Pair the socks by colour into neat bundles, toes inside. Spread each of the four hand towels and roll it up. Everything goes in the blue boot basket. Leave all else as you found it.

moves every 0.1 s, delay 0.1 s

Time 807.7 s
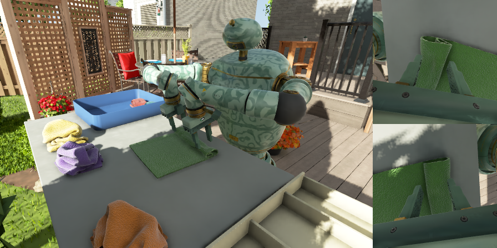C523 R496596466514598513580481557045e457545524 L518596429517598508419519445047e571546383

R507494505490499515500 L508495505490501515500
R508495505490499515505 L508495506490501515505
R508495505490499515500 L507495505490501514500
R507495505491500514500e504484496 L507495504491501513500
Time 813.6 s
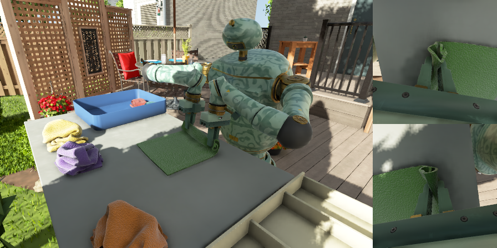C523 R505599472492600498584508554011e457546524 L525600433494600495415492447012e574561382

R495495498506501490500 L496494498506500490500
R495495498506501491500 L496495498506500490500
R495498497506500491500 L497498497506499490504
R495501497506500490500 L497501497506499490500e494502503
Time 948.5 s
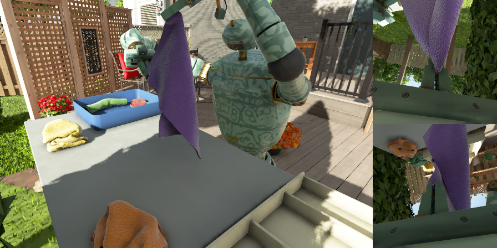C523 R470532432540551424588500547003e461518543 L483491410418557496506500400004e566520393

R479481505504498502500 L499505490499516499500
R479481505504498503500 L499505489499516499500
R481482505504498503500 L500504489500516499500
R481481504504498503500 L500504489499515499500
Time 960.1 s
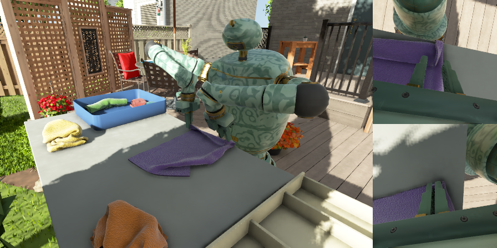C523 R506602479506599491573502568003e461520536 L540597440536589528562499422028e579539380

L506513505500500500500
L506512505
L504507503
hold
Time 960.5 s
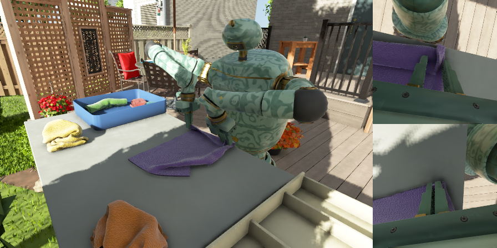C523 R506602479506599491573502568003e461520536 L542602441536589528562499422028e579542380

hold
hold
L500500500500500500492
L499500500500500500484
L499500499
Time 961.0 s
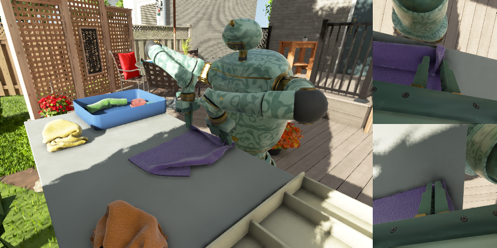C523 R506602479506599491573502568003e461520536 L542602441536589528562499422012e578542380

L499499499501500501500
hold
hold
L500500501500500500496
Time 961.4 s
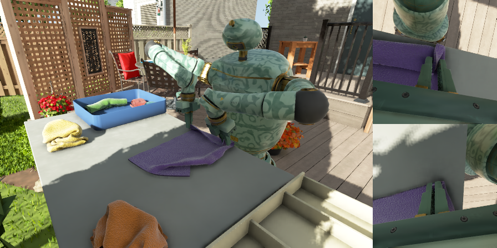C523 R506602479506599491573502568003e461520536 L541602441535589529562500422012e579542380

hold
hold
L501499500499500500495
hold
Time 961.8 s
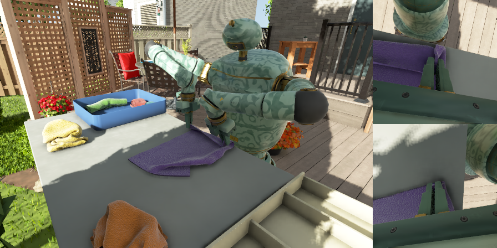C523 R506602479506599491573502568003e461520536 L541602441535589528562500422003e579542380

L500500500500500500500
hold
hold
hold
R500496499500501500500 L500496500501506504500
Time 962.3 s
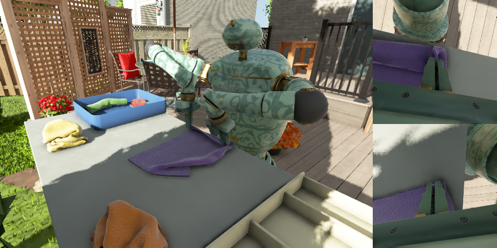C523 R506602479506599491573502568003e461520536 L541602441535589528562500422003e579542380

R500493498 L499493499502512508500
R500492498501501500500 L498492498503514510500
R500493498501502500500 L498492498503514510500
R499493497501502500500 L497492498503514510500
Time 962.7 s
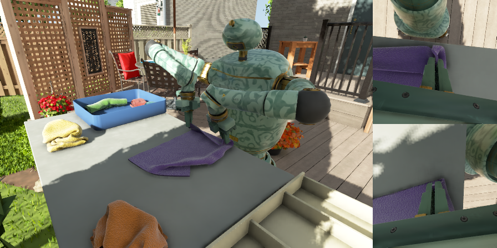C523 R506599479505600492574501567003e461518536 L541600440529592526548510413003e581543379

R499492498501502500500 L497492499503514509500
R500492498 L498492499502514509500
R500492498500502500500 L498492499502514510500
R500492498 L498492499503514510500
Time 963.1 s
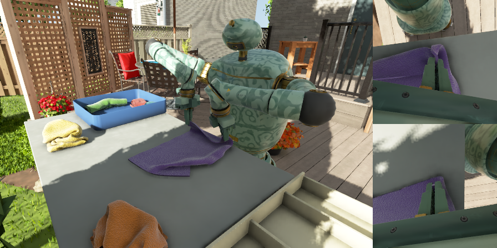C523 R505596477505600493576501565003e462517536 L539596440521595524526519405003e584543378

R499492498500502499500 L498491499503514509500
R499493497501502499500 L497491499503513509500
R499493497 L497492499502513509500
R497490496500501501500 L495491497501513511500
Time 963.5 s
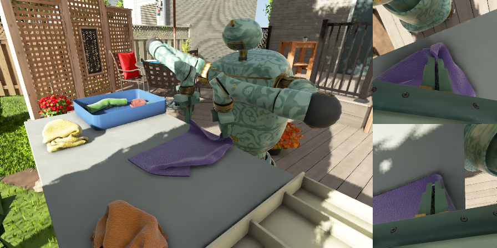C523 R505593476506600493578500563003e462516536 L538592439512596525503525403003e587545377

R494488496e505491502 L492489495501513512500
R493487495499500501500 L491488495500513512500
R493487494 L491488495500512512500
R493487495 L491488495500512512500e507508498
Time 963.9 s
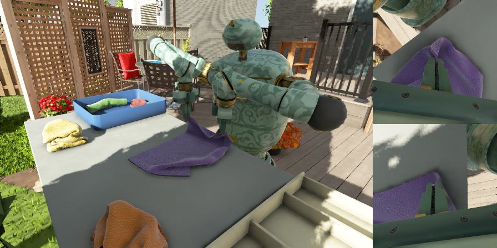C523 R502588474504600492578501563003e464512538 L534588437500597525479524405003e590546376

R493487495499500501500 L491487494500513512500
R493487494 L491487494500513512500
R493487495499501501500 L491488495500512512500
R493487495 L492488495500512512500
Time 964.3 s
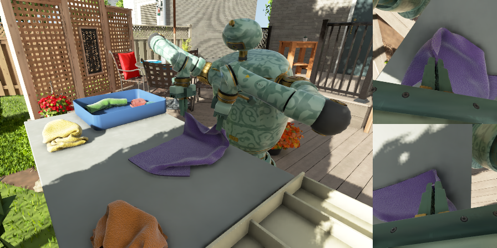C523 R499582471503600491578503563003e465510539 L530582434487595527457519412003e593550376

R493487494500500502500 L492487496499512513500
R494487495 L491488496499512512500
R494487495499500501500 L491487495500513512500
R493487495 L491487495500513512500
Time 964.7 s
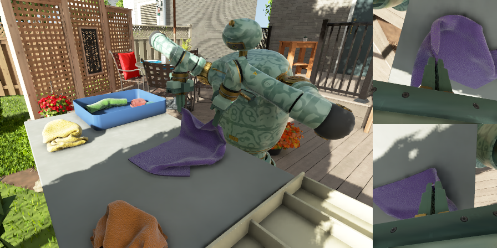C523 R496577469501600491578505562003e466508539 L526577432475592530439509422003e596553375

R493487494499500501500 L491487496500512512500
R493487494 L492487496500512512500
R492486494499500502500 L491486495500512512500
R488480491497500504500 L487480491499508511500
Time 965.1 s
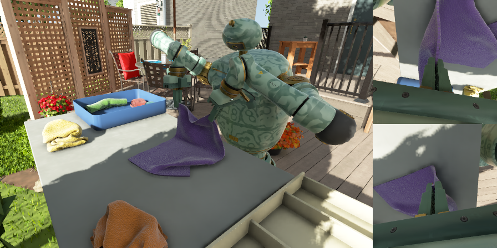C523 R492571466500599490578506562003e468506539 L522571430465586536424496435003e597557375

R483474487495501506500 L483474487499503511500
R480472485494501507500 L481471486498501510500
R480472485495500507500 L481471485498501510500e488497502
R480471486495500507500 L481471485498501510500
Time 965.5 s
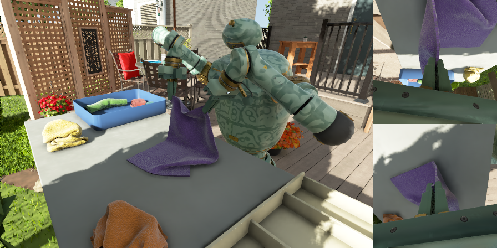C523 R485560460492598483577517561003e471502539 L514560424454581537422483439003e594555376

R481471485494500507500 L481471485498501510500
R481471485494500508500 L481470485498501511500
R480471485494500508500e503497496 L481470485498501511500
R480471485494500507500e502499496 L481471485498501510500
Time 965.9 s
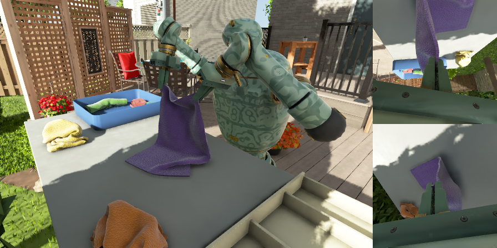C523 R476547453481595475574530560003e473499538 L506547417443574536425470442003e589553377

R480472486494500507500 L481471485498501510500
R481471486494500508500 L481471485498501511500
R481470485494500508500 L481470484498501511500
R477471483493500508500 L479470482496501510500
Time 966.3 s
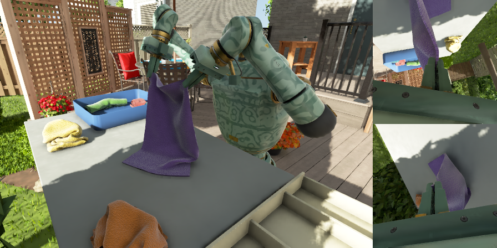C523 R467535447472590467570543557003e476497535 L497534410433565536429458444003e582550378

R475473481493500508500 L476471481495500510500
R474473480492500508500 L475472480494500510500
R475472480492499508500 L475472479494500510500
R475472480492499509500 L475472480494500511500
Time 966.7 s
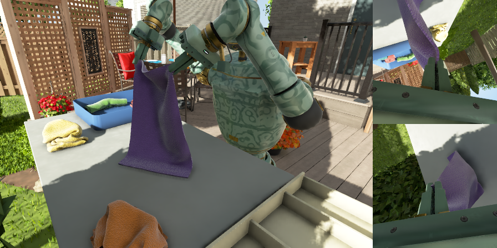C523 R456522438463583458565556552003e478496530 L486522401425558533434444449003e573545382

R474472480492500509500 L475471480494500511500
R474472480492500509500 L475470479494500510500
R475473481492499509500 L476472479494500510500
R478481483492499508500 L479480482494500509500
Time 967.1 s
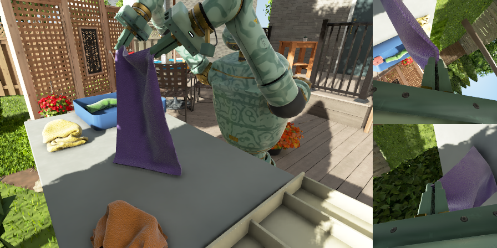C523 R444510429453572449557569546003e480497523 L475510392418549530442432455003e564537388

R480488484493499507500 L481487484495499508500
R481492485494500506500 L481491485495499507500
R482492485495500506500 L481492484495499507500
R482492485495499506500 L482491485495499507500
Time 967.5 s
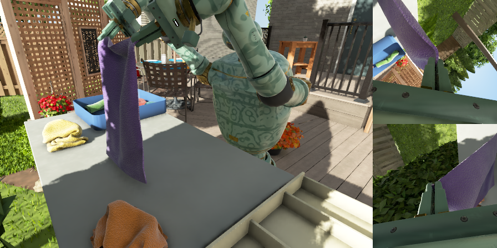C523 R435505422448563442549578539003e480501517 L466505385414543526450423461003e559533393

R484493487495499506500 L484492486495499506500
R490496493496500504500 L490494491497499504500
hold
R501498500
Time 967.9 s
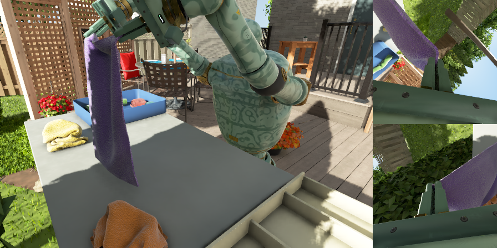C523 R429503417444556438544583535003e480503514 L460503380411538524455418465003e557528396

L501499501499500501500
hold
hold
hold
